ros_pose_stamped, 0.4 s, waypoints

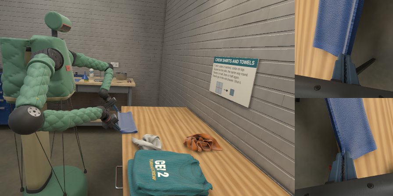R 541 -238 834, 60 34 -72, 77 0 64, 4. L 524 179 834, 64 -9 -76, -77 0 -64, 2. Base. Camera 542 -1461 1387, 16 96 -24, 99 -14 7
right_pose: {position: {x: 0.5405, y: -0.2383, z: 0.8342}, orientation: {x: 0.615, y: 0.695, z: 0.352, w: 0.122}}
right_gripper: {position: 0.0042}
left_pose: {position: {x: 0.5240, y: 0.1792, z: 0.8344}, orientation: {x: -0.652, y: 0.676, z: -0.271, w: 0.210}}
left_gripper: {position: 0.0024}
base: {forward: 0.0000, left: 0.0000, turn_left: 0.000}

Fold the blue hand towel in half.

right_pose: {position: {x: 0.5389, y: -0.2384, z: 0.8337}, orientation: {x: 0.615, y: 0.695, z: 0.351, w: 0.124}}
right_gripper: {position: 0.0060}
left_pose: {position: {x: 0.5157, y: 0.1799, z: 0.8315}, orientation: {x: -0.652, y: 0.675, z: -0.271, w: 0.212}}
left_gripper: {position: 0.0000}
